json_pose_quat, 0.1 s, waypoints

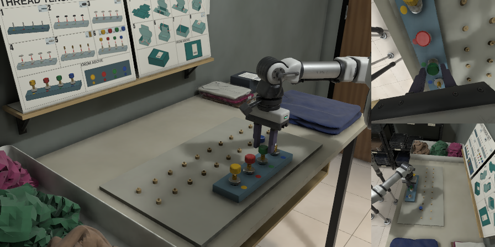R 566 -12 95, 1 0 -100, 99 12 1, 37. Base. Camera -42 793 597, 70 -59 -40, -64 -77 0
{"arm": {"position": [0.566, -0.012, 0.095], "rotation": [0.002, 0.663, 0.749, 0.004], "gripper": 0.037}, "base": [0.000, 0.000, 0.000]}

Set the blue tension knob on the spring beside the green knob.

{"arm": {"position": [0.567, -0.013, 0.101], "rotation": [0.002, 0.589, 0.808, 0.004]}}
